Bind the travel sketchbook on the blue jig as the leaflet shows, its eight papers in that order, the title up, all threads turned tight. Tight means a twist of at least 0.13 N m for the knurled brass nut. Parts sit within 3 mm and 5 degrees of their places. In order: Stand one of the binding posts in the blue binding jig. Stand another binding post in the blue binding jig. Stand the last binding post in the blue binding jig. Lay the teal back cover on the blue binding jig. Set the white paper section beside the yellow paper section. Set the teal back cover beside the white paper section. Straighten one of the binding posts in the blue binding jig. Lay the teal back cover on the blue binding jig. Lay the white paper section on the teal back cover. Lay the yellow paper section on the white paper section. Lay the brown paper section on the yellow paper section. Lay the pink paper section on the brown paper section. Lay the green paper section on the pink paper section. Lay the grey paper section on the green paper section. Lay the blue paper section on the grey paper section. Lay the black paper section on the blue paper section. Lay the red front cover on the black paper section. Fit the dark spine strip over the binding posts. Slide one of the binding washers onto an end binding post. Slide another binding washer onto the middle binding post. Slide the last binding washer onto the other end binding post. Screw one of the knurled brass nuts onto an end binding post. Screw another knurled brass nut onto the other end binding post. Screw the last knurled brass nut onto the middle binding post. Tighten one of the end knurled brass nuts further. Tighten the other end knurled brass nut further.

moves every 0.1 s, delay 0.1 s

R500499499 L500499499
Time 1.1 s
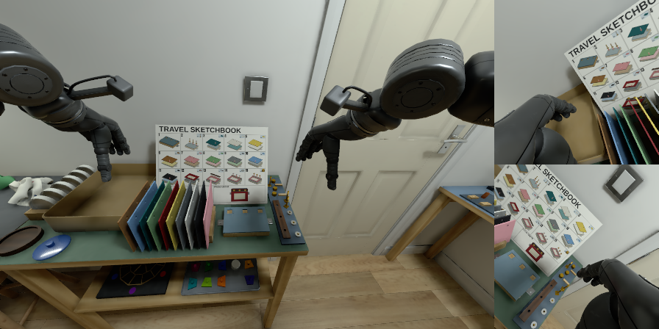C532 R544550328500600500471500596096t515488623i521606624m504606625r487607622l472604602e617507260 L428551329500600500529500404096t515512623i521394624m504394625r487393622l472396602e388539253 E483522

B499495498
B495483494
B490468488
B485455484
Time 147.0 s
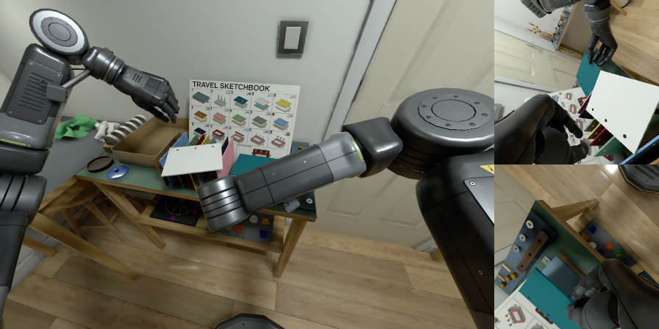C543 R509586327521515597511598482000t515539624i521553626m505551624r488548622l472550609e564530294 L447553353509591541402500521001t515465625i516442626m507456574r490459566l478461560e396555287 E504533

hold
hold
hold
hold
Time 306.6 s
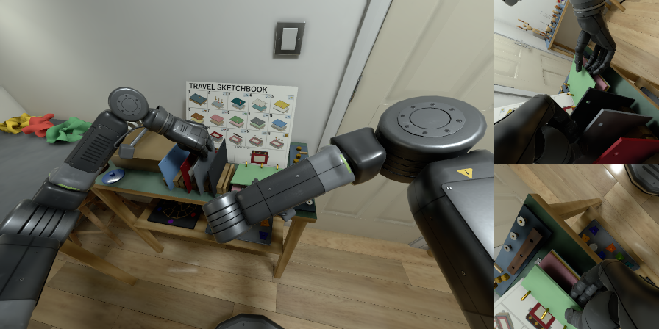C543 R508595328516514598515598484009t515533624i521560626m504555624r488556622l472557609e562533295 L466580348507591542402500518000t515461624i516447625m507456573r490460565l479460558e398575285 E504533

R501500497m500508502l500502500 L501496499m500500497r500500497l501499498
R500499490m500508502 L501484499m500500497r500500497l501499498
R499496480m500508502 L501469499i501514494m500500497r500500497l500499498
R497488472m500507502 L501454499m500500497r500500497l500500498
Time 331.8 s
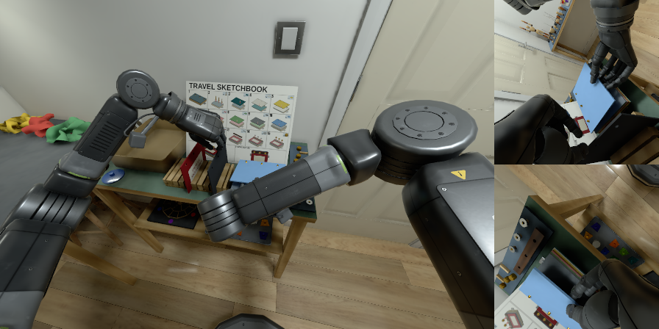C543 R508592328521510597513598487000t516540624i521554626m505554625r488551621l472550610e561534296 L477571345507590542402500518001t515465624i516441625m506456574r490460566l479460559e404570291 E504533

R501501501498500504500 L501524500
R501500500 L501520500500501500500
L501512499
hold
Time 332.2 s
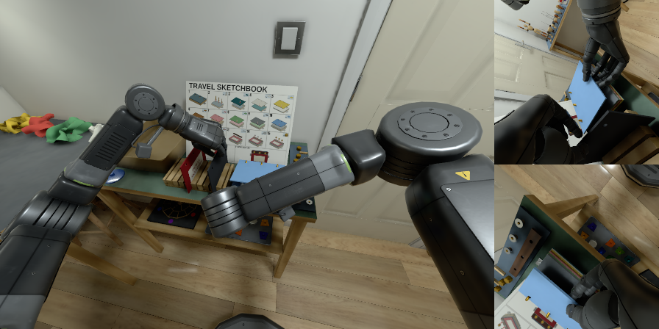C543 R508593328521513597509598485000t516540624i521554626m505554625r488551621l472550610e563535296 L477579345507591542402500518001t515465624i516441625m506456574r490460566l479460559e403574289 E504533

hold
Rt500514495i499490496m500498500 L501499499t500498500i500501500
Rt500505499i500497499m500499500r500499500 Lt499496500i500503500
Rt500499500i500501500m500501500r500501500l500501500
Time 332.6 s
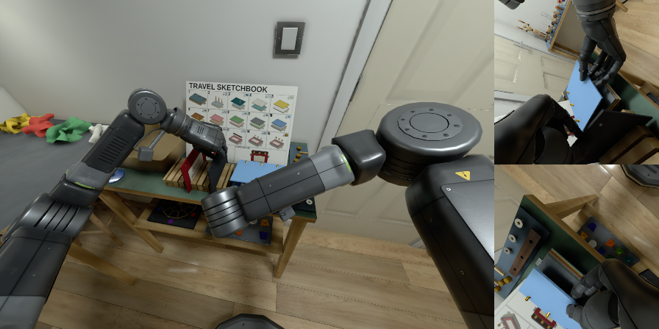C543 R508593328521513597509598485000t516540624i521554626m505554625r488551621l472550610e563535296 L477580345508591542402500518000t515464624i516442625m506456574r490460566l479460559e403575288 E504533

Rt500499500i500501500r500502500l500502500 Lt500496500i501504500
Rt500498500i500502500m500502500r500503500l500503500 Lt500496500i500504500
Rt500498500i500502500m500503500r500503500l500503500 Lt500498500i500503500
Rt500495500i500505500m500506500r500507500l500505500 Lt501495498i501504498r500500499
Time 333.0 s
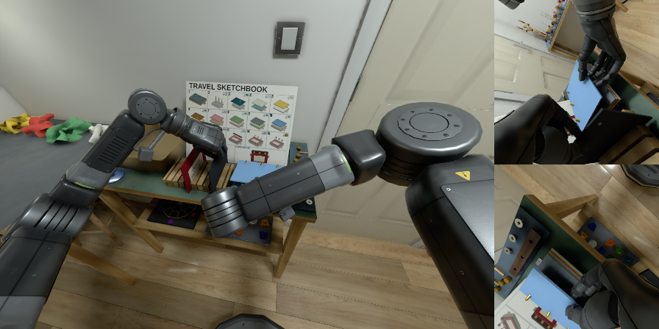C543 R508593328521513597509598485003t516538625i521557626m505555625r488553621l472553610e563535296 L477580346508591542402500518000t515461625i516445626m506456574r490460566l479460559e403575288 E504533

Rm500508500l500511500 Lt502490496i502510496m500500497r500500497l500500498
Ri500503500m499509501r500505501l501506499 Lt502485494i503514494
Rt499499500m499509502r500503501l500506500 Lm500500497r500500497l501500497
R501501497m499510503l500502500 L501496499i502514494m500500497r500500497
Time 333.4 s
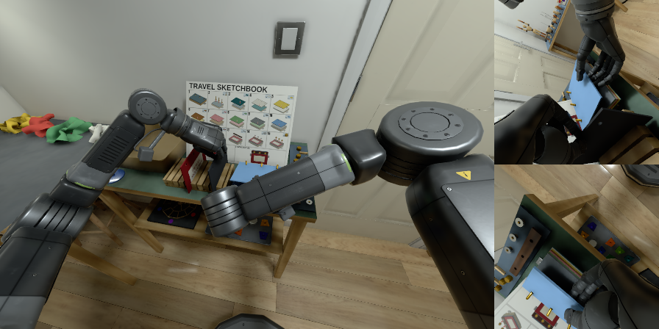C543 R508592328521513597509598485011t516533625i521561626m504557623r488559621l472561609e563535296 L477581346508591542402500518000t515459624i517446625m506456571r490460564l479460557e403575289 E504533

R499500490i500499500m499510503r500502500l500502500 L501484499m500500497r500500497l501499498
R497497481m499510503 L501469499m500500497r500500497l500500498
R495489472500499500500m499509503 L501453499m500500497r500500497l500500498
R494481469502498501500m500501501 L501445498
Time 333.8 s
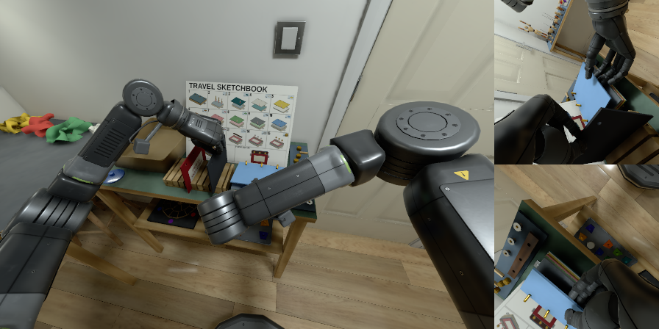C543 R507592324521514597509598484015t515533625i521561626m503566626r488561621l472563609e562534296 L477574345508591542402500519000t515459624i517446625m507456568r490460560l479460554e404573290 E504533

R493480474506493503500m501495499 L501441498m500500497r500499497l500499498
R491484482510488505500m501494499 L501440498
R491489490512485507500 L500440498
R492493494513484507500 L499444497499501498500m500499498r500499499l500499499
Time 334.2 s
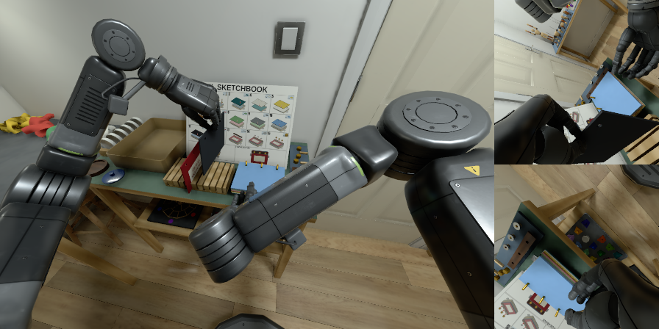C543 R504585316509506599506600494013t515533625i521560626m504562626r488562621l472563609e560531295 L477552345508591542402500518000t515459624i517446625m507456565r490459557l479459552e408560295 E504533

R492495495513484507500 L494457494497503493500
R492495496513483507500 L488474491495505487500
R491495496513483507500 L483490489493506483500r499499499l500500499
R491495497513483507500 L482498488492506482500e482521490
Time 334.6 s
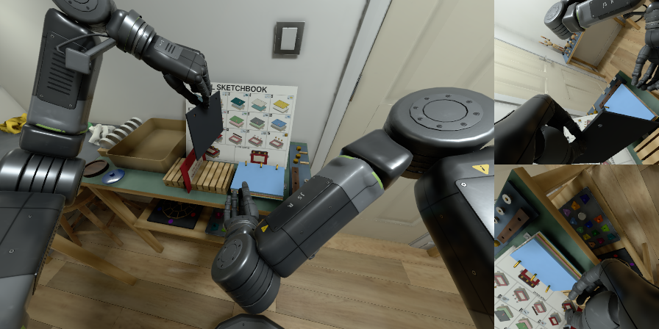C543 R499583314488489599496599511012t515533625i521560626m504561626r488562621l472563609e562530295 L474538343519591537403511523000t515459624i517446625m507455563r490459557l478458551e410552297 E504533

R491495496513484506500 L483502487492507482500
R492495497513484507500e513508501 L482502487492507483500
R492494496513484507500e521520503 L483503487493507483500
R492495497513483507500e527531502 L484503487492507483500
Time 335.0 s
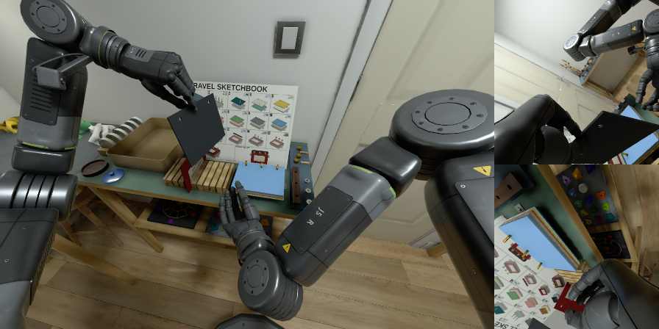C543 R495581313470471591483595525012t515533625i521560626m504561626r488562621l472563609e566531295 L468538338543587525411536528000t515459624i517446625m507455563r490458556l478458551e404561293 E504533

R492495497513483506500e530536500 L484505488492507482500
R491495498513484507500e528529499 L484503488492507482500
R491494498513484507500 L483504488492507482500
R490494498513484507500 L483504487492507483500
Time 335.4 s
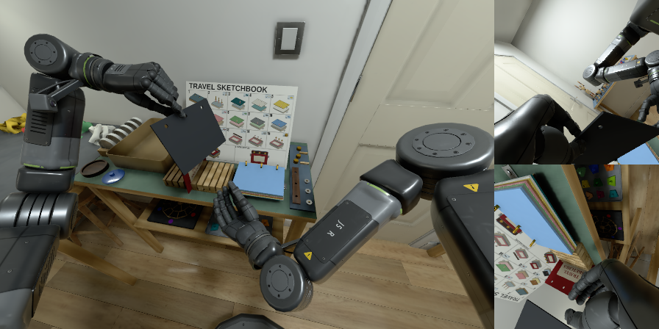C543 R491578312455454576468588535012t515533625i521560626m504561626r488562621l472563609e577542295 L462540333564576512425559531000t514459624i517446625m507455563r490458556l478458551e401570288 E504533

R490494498513483507500 L484504488492507483500
R490494498513483507500 L485504488493507483500
R489492500513483507500 L488503489494506485500t504487495r500499500
R486488502513484506500e513513496 L490503491495505488500
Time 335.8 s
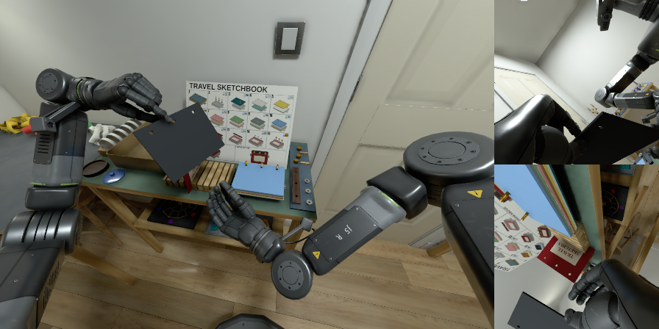C543 R486576311446438557453578540012t515533625i521560626m504561626r488562621l472563609e582546294 L457541328580559499444577530000t514459624i517446625m507455563r490458556l478458551e400580284 E504533

R484484506510489504500e507508498 L494501494496504493500
R484481508506494503500 L498500497498502497500
R489485506502497501500
R495492502
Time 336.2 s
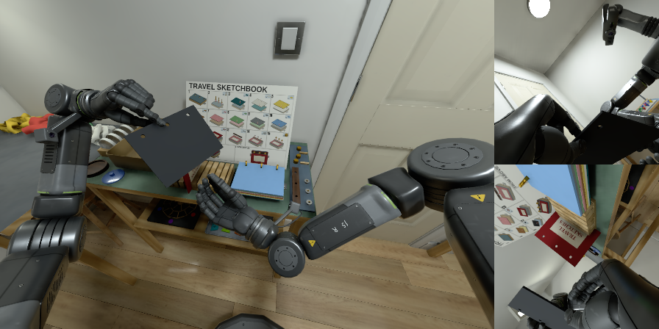C543 R480570313443429542443571542012t515533625i521560626m504561626r488562621l472563609e585548293 L454541327585552493452583529000t515459624i517446625m507455563r490457556l478458551e400585282 E504533

hold
hold
hold
R492493502503502501500
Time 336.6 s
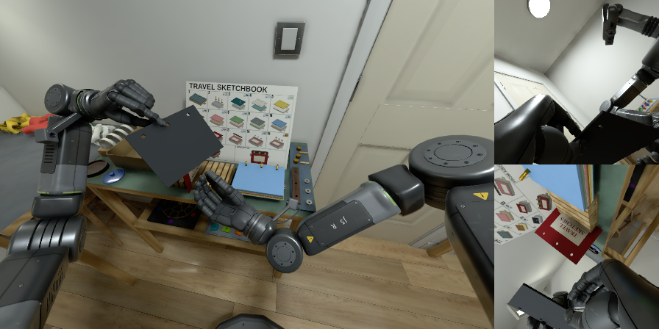C543 R479569313442429541443571541012t515533625i521560626m504561626r488562621l472563609e584547293 L454541327585552493452583529000t515459624i517446625m507455563r490457556l478458551e400585282 E504533

R484486506506503501500
R480482508505503501500
R485482508
R492488505
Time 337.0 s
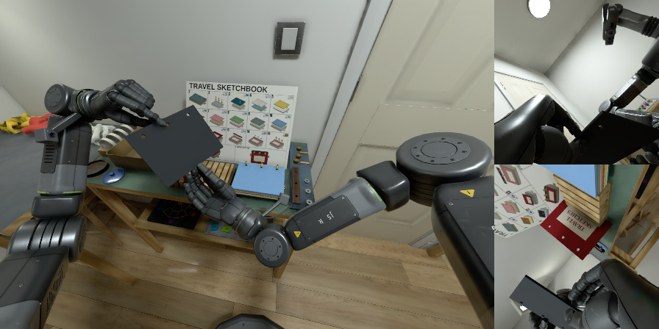C543 R474565315444427539444568547012t515533625i521560626m504561626r488562621l472563609e579546295 L454541327585552493452583529000t515459624i517446625m507455563r490457556l478458551e400585282 E504533

hold
hold
Rt500504500i500495500m500497500r500498500l500498500
R501498499t500506500i500493500m500494500r500496500l500495500
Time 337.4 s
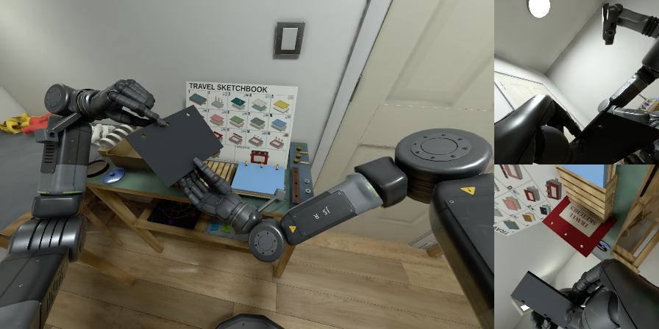C543 R472563317445427540444568547012t515533625i521560626m504561626r488562621l472563609e578545295 L455541327585552493452583529000t515459624i517446625m507455563r490457556l478458551e400585282 E504533

Rt500506500i500493500r500496500
Rt500506499i500494499m500494499r500495500l500495500
Rt500501499i500497499m500494499r500495500l500495500 Lt503490496i501510496
Rt501509497i500494498m500498499r500491500l500492500 Lt501497499i500503499
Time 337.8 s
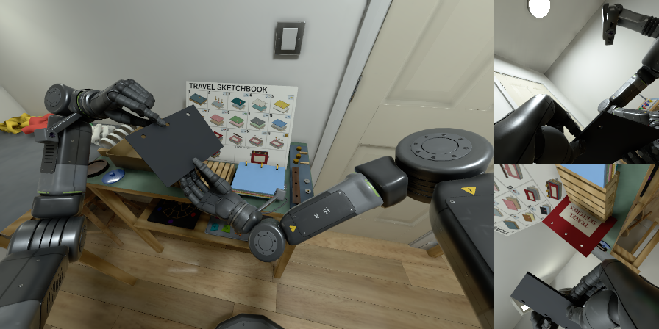C543 R472563317445427540444568547001t515538625i521554626m504555626r488556621l472557609e578545295 L454541327585552493452583529000t515459624i517446625m507455563r490457556l478458551e400585282 E504533

Rt502517494i499490496m500498498r500492500 Lt500501500i500499500
Rt503523491i499488495m500497498 Lt500501500i500499500
Rt502521491i499487495r500497499 Lt500502500i500498500
Rr501497498 Li500499500
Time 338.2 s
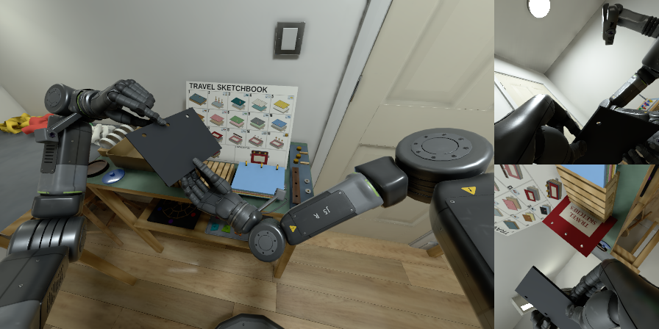C543 R472563317444427540444568547000t515540624i521554626m504553625r487550622l472550609e578545295 L455541327585552493452583529000t514461624i516444625m507455563r490457556l478458551e400585282 E504533

R502500498r501496498 L500498499
R509507493499503499500t501520492i498485494r501497498e501502500 L495491504501500501500
R516514488497506498500e501505500 L489484510502499503500t501501500m500500502r500501502l500501501
R516512488494511496500e498503501 L491488513504497509500r500502502
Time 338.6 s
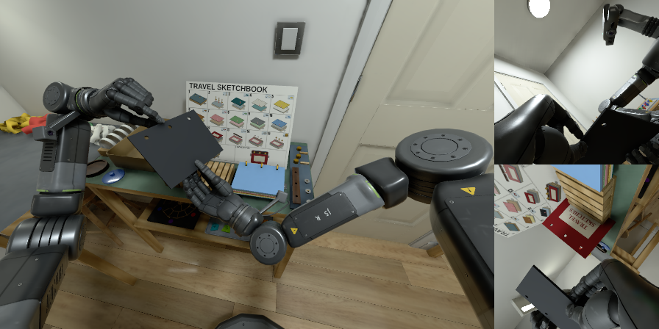C543 R474564315445428541445569547000t516540624i521554626m504553625r488550622l472550609e578545295 L453540328585553494451582529000t514462624i516443625m507455563r490457556l478458551e400584283 E504533

R512504491492514494500e493505501 L498499513506495514500t500502500i499499500m500500504r500503503l501502505
R508498492491517493500r500499499e490507503 L503508512507493517500m500502507r500501505l501500504
R507498492491517492500e486506504 L504511511508493517500i500499500m500501506l501501503
R507497493491517492500 L505512510508493518500i500499500m500499504r500501503l500500502
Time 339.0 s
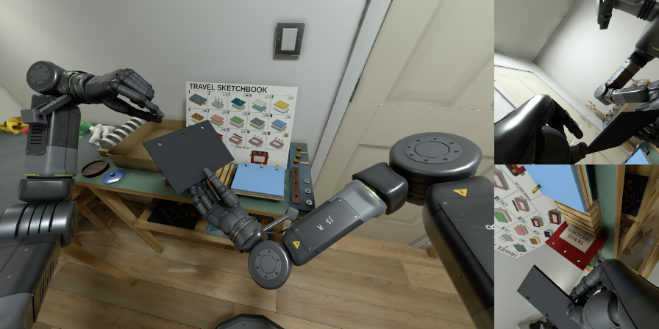C543 R479567313449437558460578549000t515540624i520554626m504553625r488550621l472550609e576547296 L451541334575567503436570531000t515464624i516443625m507457569r490460561l478460555e399575286 E504533

R507496494491517492500 L506512510508493518500m500500502r500500502
R507496493491517493500 L506513510508493517500m500500502r500500502l500500502
R507497493491517493500 L506513511508493517500r500500502
R507497493491517493500 L506513511508493518500m499500502r500500502l500500502
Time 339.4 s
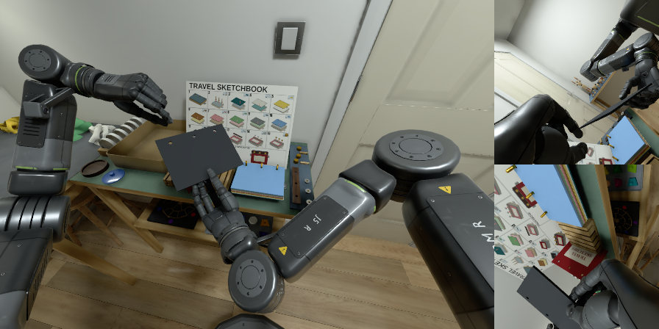C543 R482567311457450576479587545000t515540624i520554626m504553625r487550621l472550609e569546297 L452546338557581517419550531000t515464624i516442625m507456573r490460564l478460557e398571286 E504533

R507497494491518493500 L507512511508493518500r500500502
R506497494491518493500 L507513510508493517500l501500501
R506497494491517492500t500519492m500498499e472498500 L507514510508493517500l501500501
R506497494491516492500e471474496 L507515510508493517500
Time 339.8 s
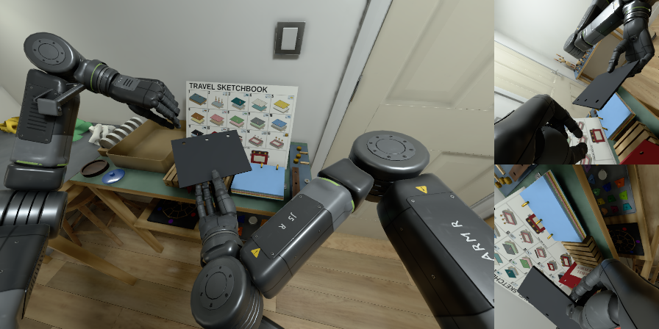C543 R484567310472464589498593537000t515540624i520554626m504553625r487550621l472550609e558547298 L454552344535589529408527527000t515464624i516442625m506456574r490460566l478460559e398567287 E504533

R506496495491517493500e469454491 L507518511508493517500
R506496495491518493500e471448488 L506526509507494515500
R506497495491518493500e473457486 L505535507505495512500
R506497495490517492500e477465486 L503537504503497508500
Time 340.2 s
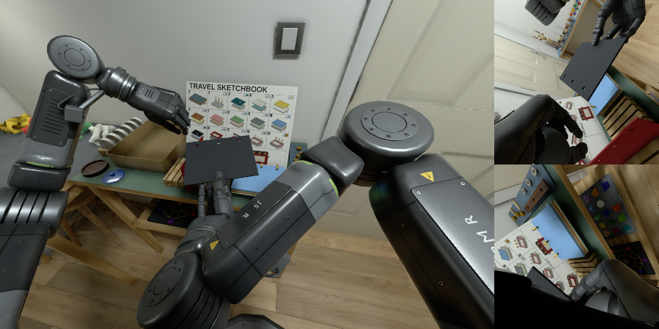C543 R487566309489477597515596524000t515540624i520554626m504553625r487550621l472550609e547534295 L455561348513591540402505520000t515464624i516442625m506456574r490460566l479460559e398567288 E504533

R506497495490517492500e480472487 L502530501e493513491
R507497495490517492500e481478487 L501517499
R507497495491517493500e482483488
R507499496490517493500e485484489
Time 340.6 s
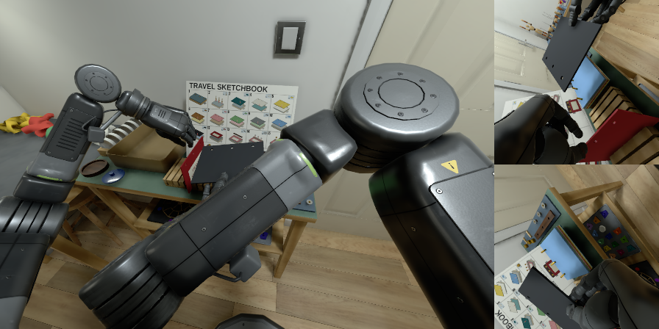C543 R490566307510489599529596508000t515540624i520554626m504553625r487550621l472550609e539522290 L455571349507591542402500518000t515464624i516442625m506456574r490460566l479460559e396571285 E504533

R509502497490517494500e489489492
R515512499488514498500
R521523502487511503500
R526533506487504510500
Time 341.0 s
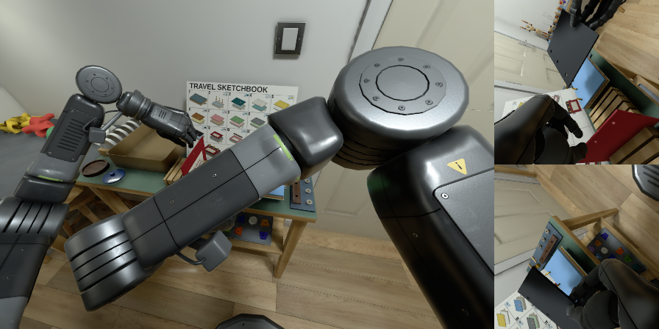C543 R495569306529502596534593488000t515540624i520554626m504553625r487550621l472550609e536518287 L455571349508591542402500518000t515464624i516442625m506456574r490460566l479460559e397571285 E504533

R527537507490498514500e543525518
R524534506493494514500e545531517
R518527504496494512500e537528512
R510515502
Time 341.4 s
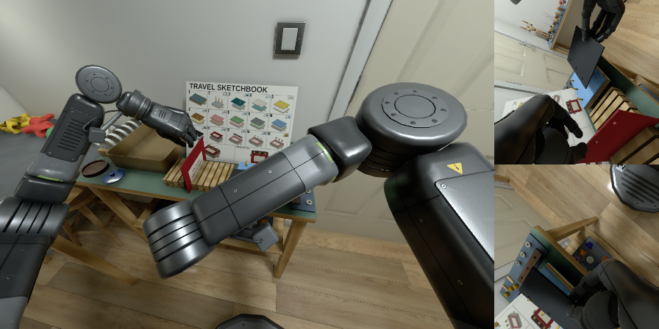C543 R504583309526519595519595476000t515540624i520554626m504553625r487550621l472550609e550528294 L455571349508591542402500518000t515464624i516442625m506456574r490460566l479460559e396571285 E504533

hold
hold
Rt499519492m501498499
hold
